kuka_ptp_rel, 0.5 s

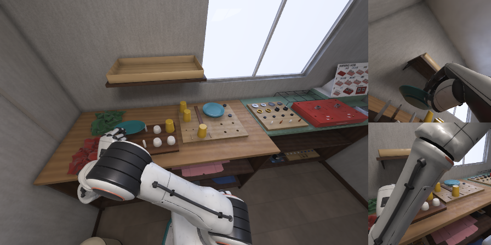R joints -70 44 101 -142 123 102, 528 443 1034, 87 -27 -41, 39 -13 91, 0, tips 21 59 175, 34 77 178, 7 79 178, -15 61 79, -31 60 72. Torso joints 521. Base. Head -8 45. Camera 22 148 1590, 70 -10 -70, -14 -99 0

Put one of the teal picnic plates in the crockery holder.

PTP_REL {A1 -0.26, A2 4.42, A3 -1.26, A4 0.13, A5 1.03, A6 2.51}
GRIP(0.5)
